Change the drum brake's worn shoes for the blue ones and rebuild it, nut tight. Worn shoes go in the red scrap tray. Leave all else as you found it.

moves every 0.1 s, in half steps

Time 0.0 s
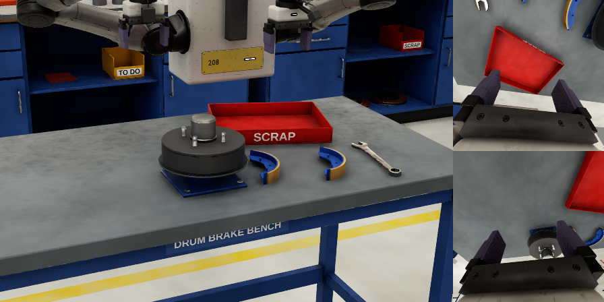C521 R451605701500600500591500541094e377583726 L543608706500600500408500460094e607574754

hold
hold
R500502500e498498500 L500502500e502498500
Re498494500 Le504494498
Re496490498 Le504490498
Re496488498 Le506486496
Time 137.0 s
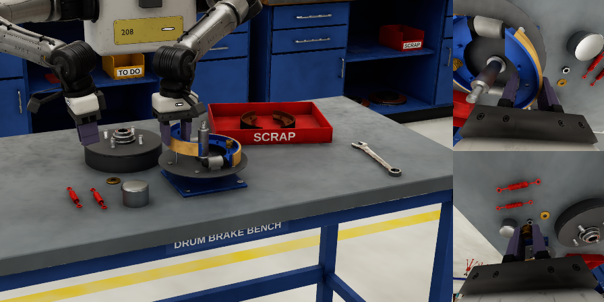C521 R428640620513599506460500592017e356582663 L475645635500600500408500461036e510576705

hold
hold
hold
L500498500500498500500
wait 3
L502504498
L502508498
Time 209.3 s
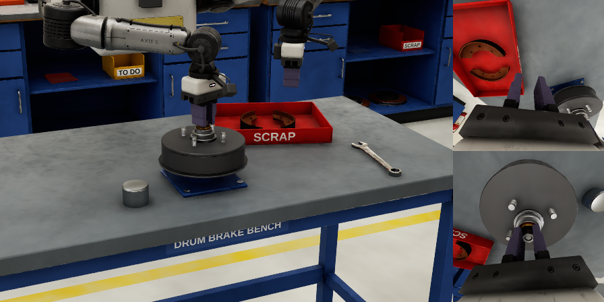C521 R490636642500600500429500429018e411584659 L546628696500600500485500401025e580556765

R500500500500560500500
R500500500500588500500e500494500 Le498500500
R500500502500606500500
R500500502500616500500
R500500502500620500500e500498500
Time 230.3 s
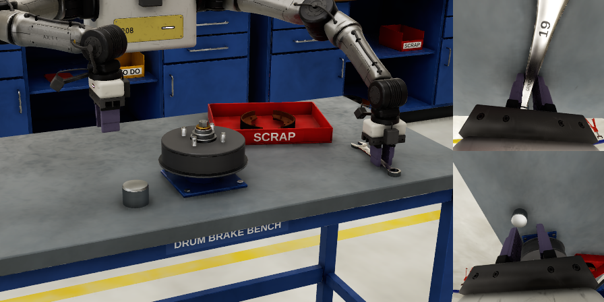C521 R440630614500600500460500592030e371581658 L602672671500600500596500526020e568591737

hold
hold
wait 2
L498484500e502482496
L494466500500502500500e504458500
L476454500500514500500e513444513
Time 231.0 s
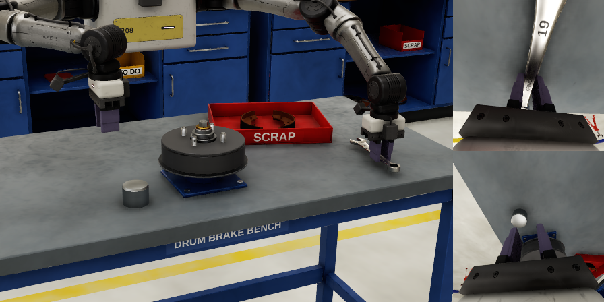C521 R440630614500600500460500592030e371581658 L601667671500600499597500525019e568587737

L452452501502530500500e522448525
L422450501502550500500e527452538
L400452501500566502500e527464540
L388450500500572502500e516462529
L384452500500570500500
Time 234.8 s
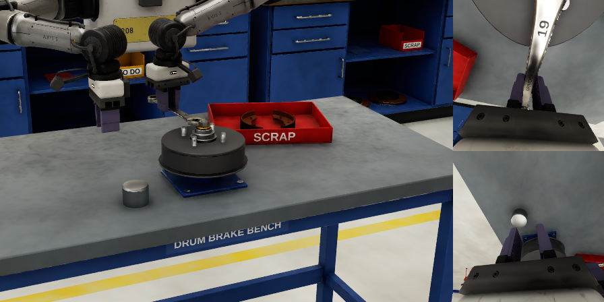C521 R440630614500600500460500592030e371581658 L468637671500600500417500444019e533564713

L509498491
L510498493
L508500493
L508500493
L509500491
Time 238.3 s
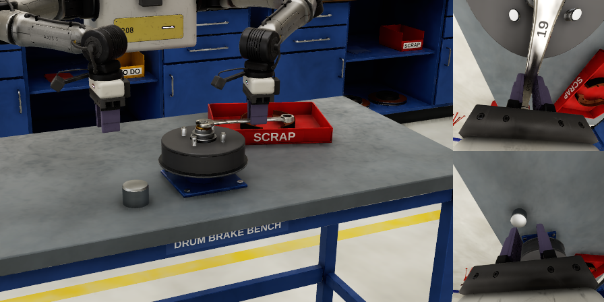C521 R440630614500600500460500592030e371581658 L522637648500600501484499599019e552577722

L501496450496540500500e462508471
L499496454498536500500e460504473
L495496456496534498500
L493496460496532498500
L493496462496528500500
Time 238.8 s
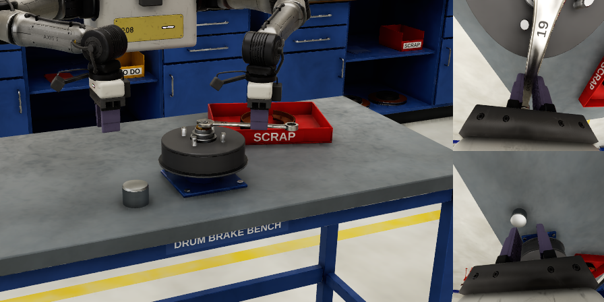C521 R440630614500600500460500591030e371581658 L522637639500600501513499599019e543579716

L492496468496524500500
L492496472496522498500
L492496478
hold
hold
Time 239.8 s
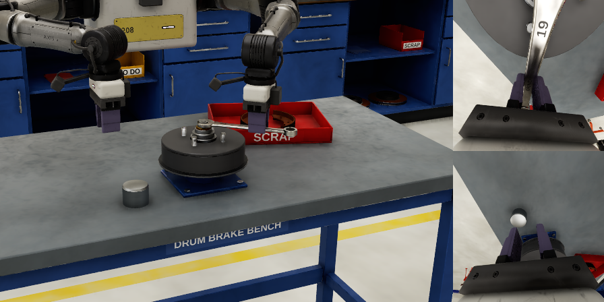C521 R440630614500600500460500592030e371581658 L522637634500600501528499596019e537581713

L490496479496516500500
L490496479496516500500
L490496479498516500500
L488496479498516500500
L488496479496516500500
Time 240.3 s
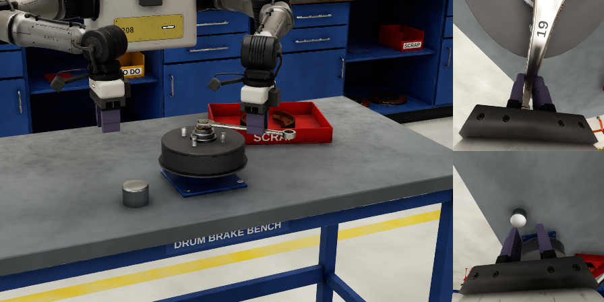C521 R440630615500600500460500592030e371581658 L521637632500600502535498594019e532582711

L488494479496518500500
L500496496498498500500
L500496496
hold
hold
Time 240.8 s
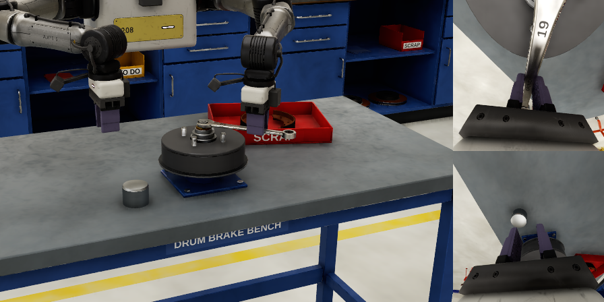C521 R440630614500600500460500592030e371581658 L521637632500600502534498594019e533583711

hold
hold
L500496498498498498500
L504496504496492498500
L516496503
L530498500
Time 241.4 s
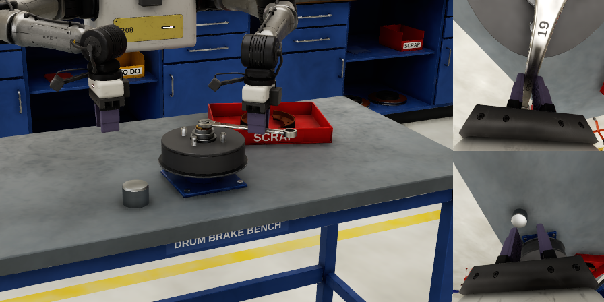C521 R440630614500600500460500592030e371581658 L523637633501600500531499595019e536582712

L534496498
L530492496
L520476497
L510464501500496500500
L512468505500480500500
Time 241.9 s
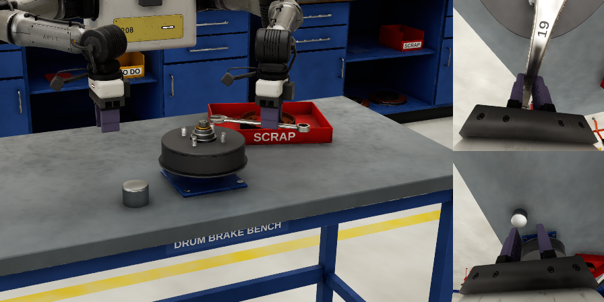C521 R440630614500600500460500592030e371581658 L529633632501600500530500595019e538580713

L521480511500458500500e519484509
L531490518500430502500e529484514
L540498521500408502500e536488522
L548506525500396502500e540496521
L550510527502392500500e538498525
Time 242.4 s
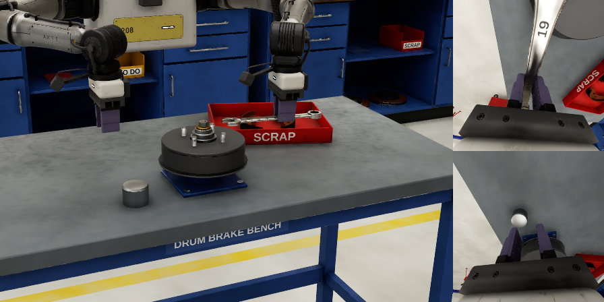C521 R440630614500600500460500592030e371581658 L538631637500600500464500593019e545577718

L552512528502392500500e538498525
L552514528500392500500e540500527
L554516528498392500500e540500527
L556518528500390502500e536502530
L556520528500390502500e534504530
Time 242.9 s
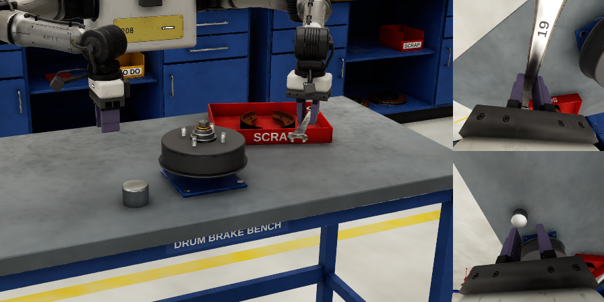C521 R440630614500600500460500592030e371581658 L550635643500600500404500530019e555577725

L554520528500392500500e532502528
L554522530500392500500e532502528
L556522530500392500500e530506528
L558524530500390500500e528506528
L556524528500390500500e524504526
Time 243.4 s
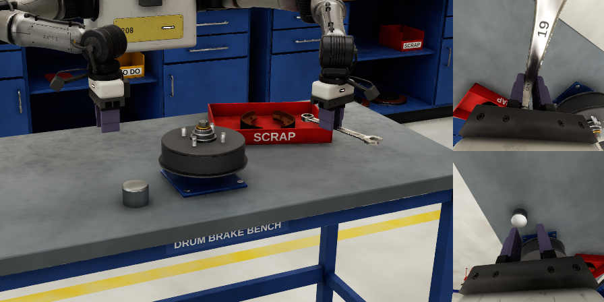C521 R440630614500600500460500592030e371581658 L567642652499600500431499428019e564579732

L554524528500390498500
L556526528500390498500
L556528528498392500500
L556530530498392500500e519510521
L554530530500390498500e515508515
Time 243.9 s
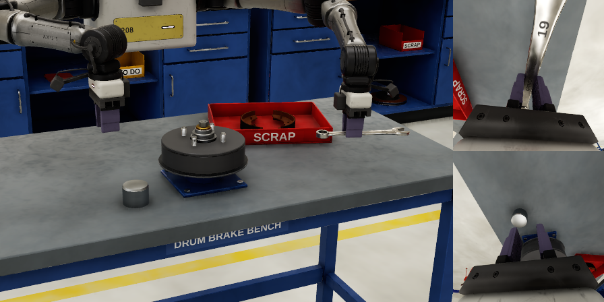C521 R440630614500600500460500592030e371581658 L582649660499600499524499403019e569582738

Re500500500 L554528528500390500500e511510513
L554532526500392500500e509514511
L554534528500390500500e507514512
L550536527500390498500
L546534525500396498500
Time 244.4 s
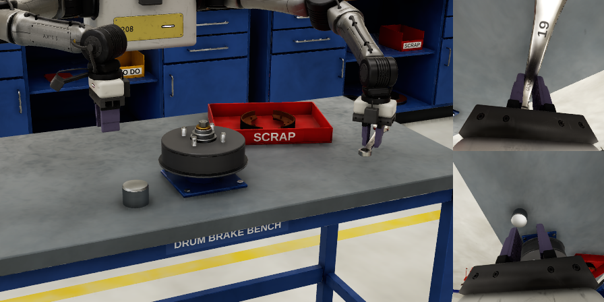C521 R440630614500600500460500592030e371580658 L596658667500600499595499469019e572585741

L533528518500426500500
L519518511500456500500
L512512505500472500500
L510514503502476500500e491502493
L508516505502476500500e487486481
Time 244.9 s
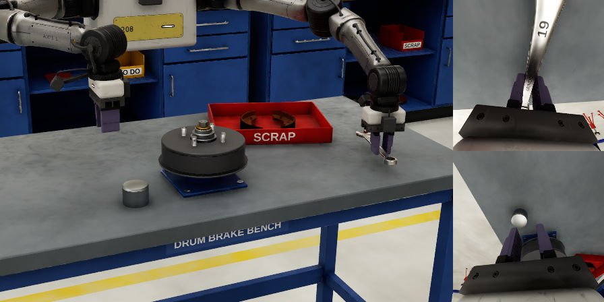C521 R440630614500600500460500592030e371581658 L601664670501600500599500514019e571589741

L508514505502476500500e478474469
L510518503500482500500e480490477
L508528499e489522487
L502534502e496536498
L498524502500500500515
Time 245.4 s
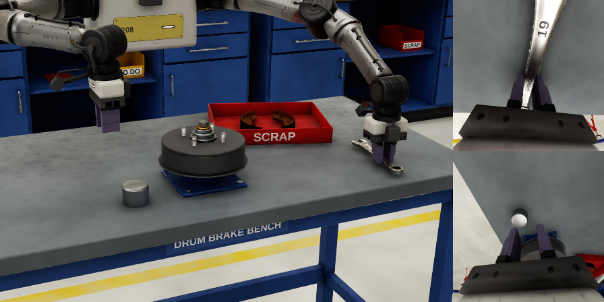C521 R440630614500600500460500592030e371581658 L603671671501600500596500527019e568591737

L500510502
hold
L500502500
hold
hold
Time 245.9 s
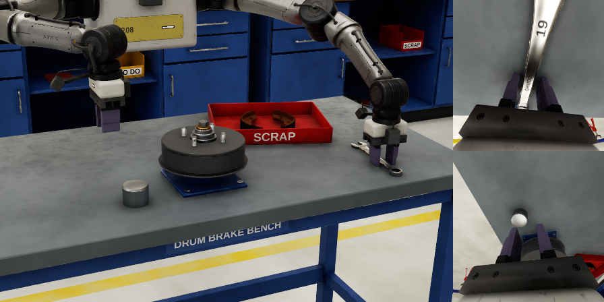C521 R440630614500600500460500592030e371581658 L603672671501600500596499527034e568592737

hold
hold
R516516495500500500540 L498484500
R533534490500500500540 L498464500500502500500
R553554484500500500540 L500448506500512500500
R561564482500500500540 L499440514500526500500
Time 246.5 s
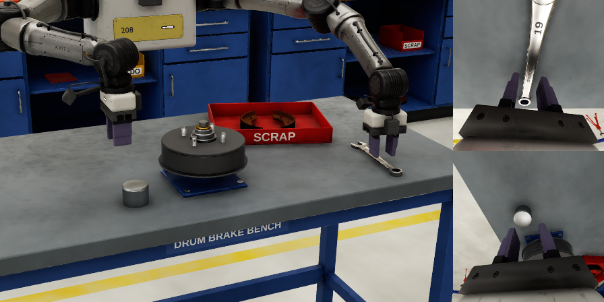C521 R448638611500600500460500592042e378584657 L603664672501600500598500521034e570586739

R551568484500500500537 L492430523500548500500e538450552
R533560490 L488420529500566500500e543456565
R516550495 L486422531500568500500
R506540498 L486432527500560500500
R500522498 L489450519502544502500
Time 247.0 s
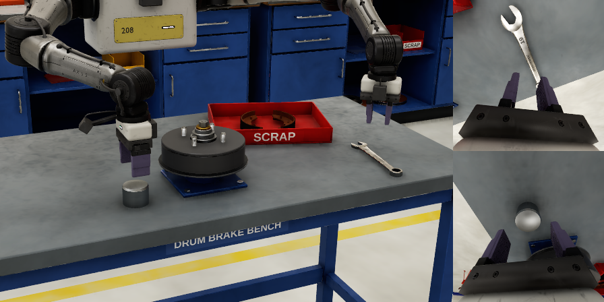C521 R454651609500600500460500592074e389592657 L600646678501600499596499471034e579574753

L493468513502530502500e512496523
L497484508500516500500
hold
L500500500
hold
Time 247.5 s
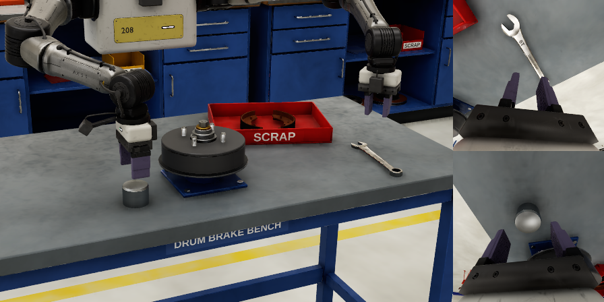C521 R454652609500600500460500592074e389593657 L599642680501600499591499458034e581573757

hold
hold
R500518500
R500536498
R500550498
R500552500e510520503
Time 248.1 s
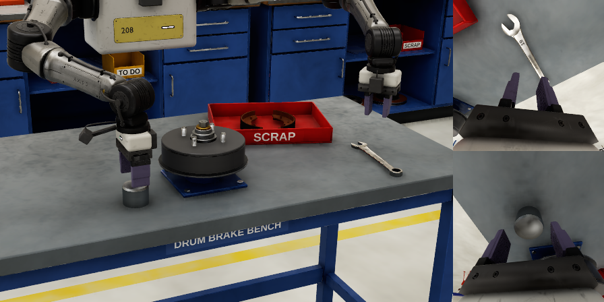C521 R454658609500600500460500592074e390596657 L599642680501600499591499458034e581573757

R500546500
R500538500
R500528500
R500516500
R500508500
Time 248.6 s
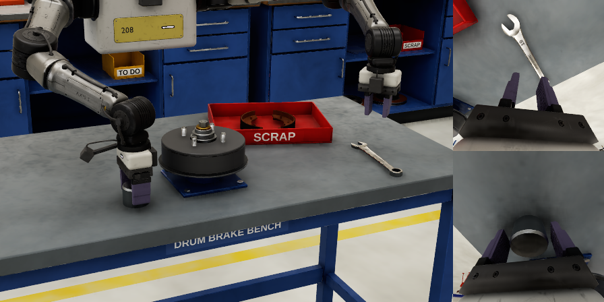C521 R454667609500600500460500592074e392600658 L599642680501600499591499458034e581573757

hold
hold
R500500500500500500460
R500500500500500500460
R500500500500500500460
hold
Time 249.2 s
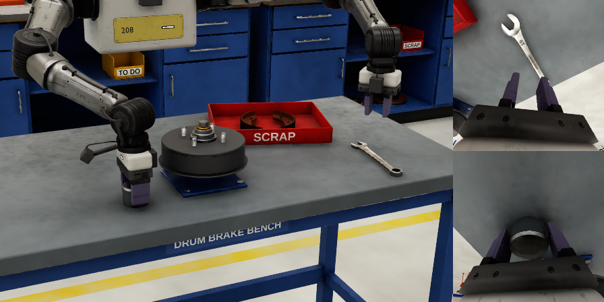C521 R454668609500600500460500592060e392601658 L599642680501600499591499458034e581573757

R500500500500500500460
R500500500500500500460
R500500500500500500490
R500500500500500500490
R500500500500500500490
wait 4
R500474500
R502446502
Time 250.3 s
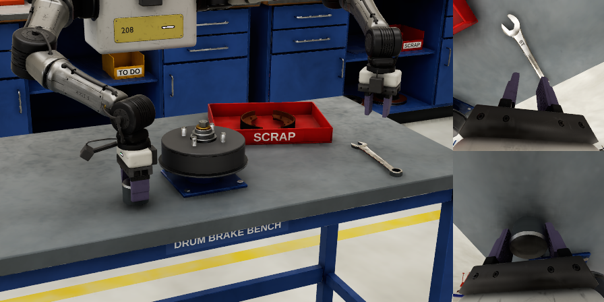C521 R454664609500600500460500592057e391600658 L599642680501600499591499458034e581573757

R511416507
R521400521e493446492
R541396537e506442494
R558402552e520448497
R573412565e534454498
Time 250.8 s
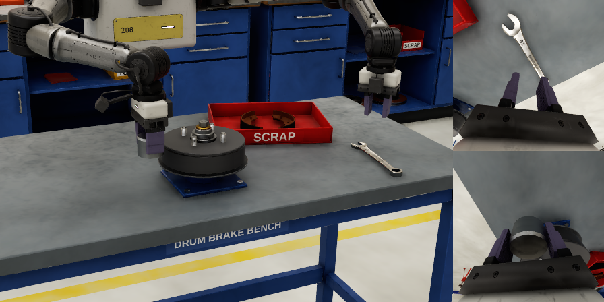C521 R464639618500600500460500592057e391587656 L599642680501600499591499458034e581573757

R581422573
R586438578
R586448578
R579468573
R566484562e551484510
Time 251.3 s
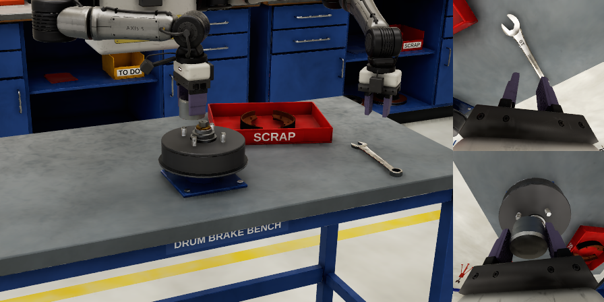C521 R486626637500600500460500592057e405580658 L599642680501600499591499458034e581573757

R543506541e535494508
R523522520e520510503
R509534507
R504538502
R500528500
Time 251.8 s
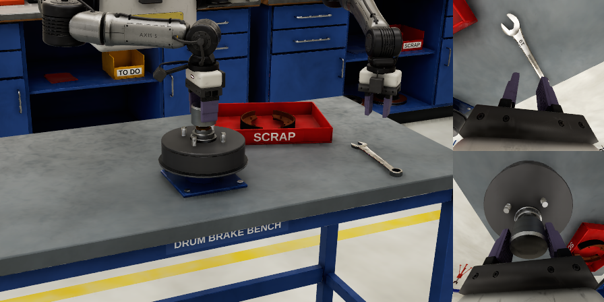C521 R490633642500600500460500592057e410582659 L599642680501600499591499458034e581572757

R498508500
hold
hold
hold
hold
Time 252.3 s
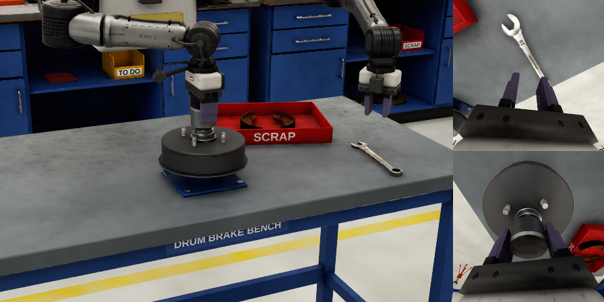C521 R490633642500600500460500592057e410583659 L599642680501600499591499458034e581572757

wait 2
R500502500
R500506500
R500510500
R500512500
R500512500
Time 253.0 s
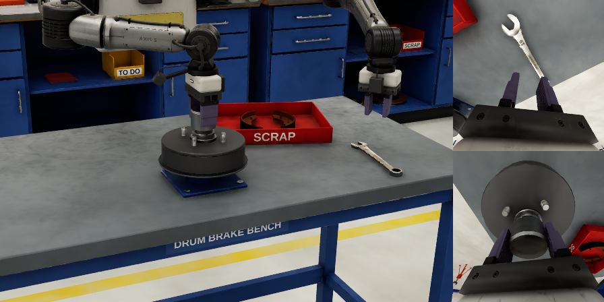C521 R490635642500600500460500592057e410584659 L599642680501600499591499458034e581572757

R500512500
R500510500
R500510500
R500512500
R500512500
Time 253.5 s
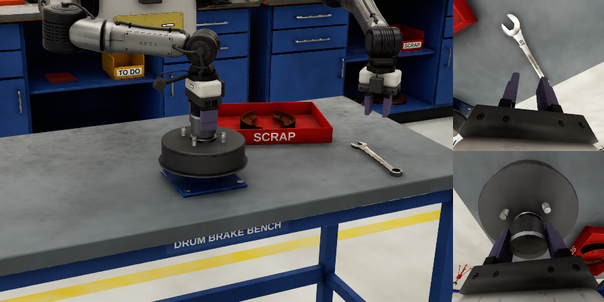C521 R490638641500600500460500592057e410585659 L599642680501600499591499458034e581572757

R500512500
R500512500
R500512500
R500514500
R498518500
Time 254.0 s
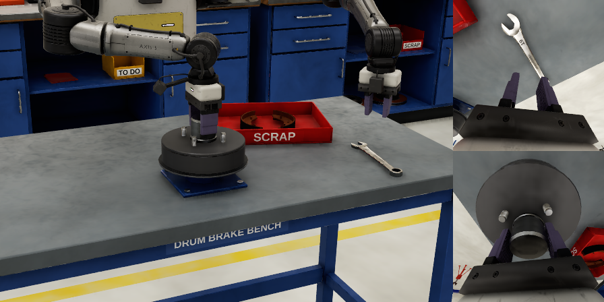C521 R490639641500600500460500592057e411586659 L599642680501600499591499458034e581572757

R498524500
R498528500
R498530500
R500500502
hold
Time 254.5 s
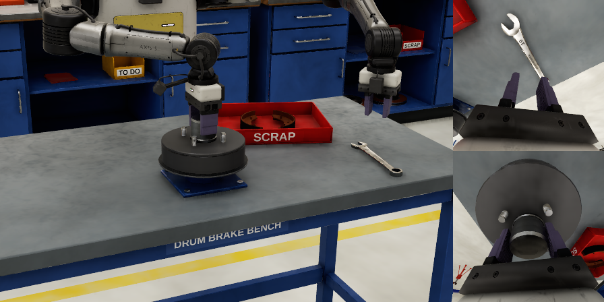C521 R490640641500600500460500592057e410587659 L599642680501600499591499458034e581572757

hold
hold
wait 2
R500500500500500500517
hold
hold
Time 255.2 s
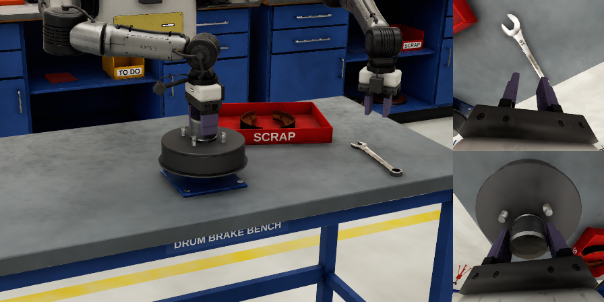C521 R490640642500600500460500591065e410587659 L599642680501600499591499458034e581572757

hold
hold
hold
hold
R500484500
R500460500
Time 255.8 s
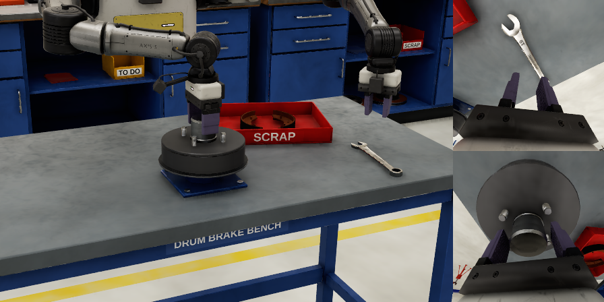C521 R490637642500600500460500592074e410586659 L599642680501600499591499458034e581572757

R498430500
R496410500
R484396501e482438499
R466390502e470438496
R440402504e445450494
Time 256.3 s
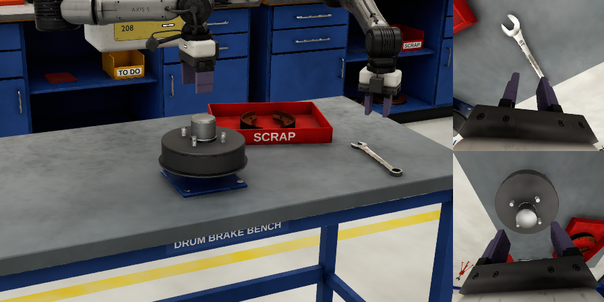C521 R485612642501600500460500591074e406574658 L599641680501600499591499458034e581572757

R418424506e421462493
R394458507e395478495
R378482510
R372508511
R372524511
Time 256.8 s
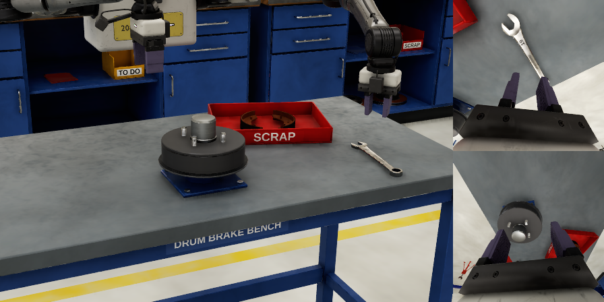C521 R456605644501600500460501591074e379569658 L599642680501600499591499458034e581572757

R382534510
R396536509
R420532508
R444522504
R470514502
